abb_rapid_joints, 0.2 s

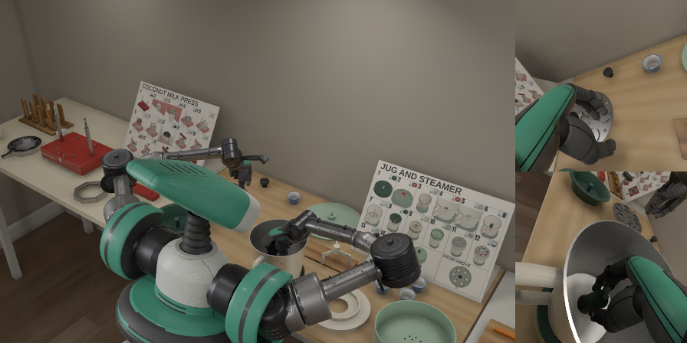R joints 127 42 -117 126 89 -36 18, 411 4 84, -1 0 -100, 40 91 0, 20, tips 15 28 124, 24 63 125, 6 63 125, -10 41 58, -21 41 52. L joints 114 59 -95 106 62 -83 75, 586 265 145, -1 0 -100, -90 -43 1, 38, tips 15 -20 124, 24 -73 125, 6 -74 125, -10 -40 66, -21 -39 60. Torso joints 177. Base. Camera -666 -752 1234, 67 51 -54, 60 -80 -2
T_ROB_R: MoveAbsJ [127.0,42.3,-116.5,125.7,88.8,-36.4,18.4], vmax, fine, tool0;
T_ROB_R: g_MoveTo 19.9;
T_ROB_R: Set_thumb [14.9,28.1,124.0];
T_ROB_R: Set_index [24.2,62.6,125.1];
T_ROB_R: Set_middle [5.8,63.4,125.3];
T_ROB_R: Set_ring [-9.7,41.2,57.8];
T_ROB_R: Set_little [-21.5,40.8,52.4];
T_ROB_L: MoveAbsJ [113.7,58.7,-95.0,106.4,62.0,-82.7,74.6], vmax, fine, tool0;
T_ROB_L: g_MoveTo 38.0;
T_ROB_L: Set_thumb [15.0,-20.4,124.4];
T_ROB_L: Set_index [23.6,-73.3,125.1];
T_ROB_L: Set_middle [6.3,-73.6,125.2];
T_ROB_L: Set_ring [-9.9,-40.1,66.2];
T_ROB_L: Set_little [-21.4,-39.0,59.8];
Set_torso [176.7];
Set_base [0.0,0.0,0.0];

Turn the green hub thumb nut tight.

T_ROB_R: MoveAbsJ [128.2,40.3,-115.8,130.4,70.0,-44.9,54.1], vmax, fine, tool0;
T_ROB_R: g_MoveTo 5.1;
T_ROB_R: Set_thumb [17.1,46.5,118.5];
T_ROB_R: Set_index [22.1,52.0,121.6];
T_ROB_R: Set_middle [5.5,53.1,120.8];
T_ROB_R: Set_ring [-9.8,41.5,57.2];
T_ROB_R: Set_little [-21.3,41.3,51.8];
T_ROB_L: MoveAbsJ [113.8,58.8,-94.9,106.5,62.0,-82.7,74.6], vmax, fine, tool0;
T_ROB_L: g_MoveTo 38.2;
T_ROB_L: Set_thumb [15.0,-20.2,124.5];
T_ROB_L: Set_index [23.6,-73.4,125.1];
T_ROB_L: Set_middle [6.3,-73.8,124.9];
T_ROB_L: Set_ring [-10.0,-39.6,66.2];
T_ROB_L: Set_little [-21.0,-38.7,60.0];
Set_base [0.1,0.0,0.0];
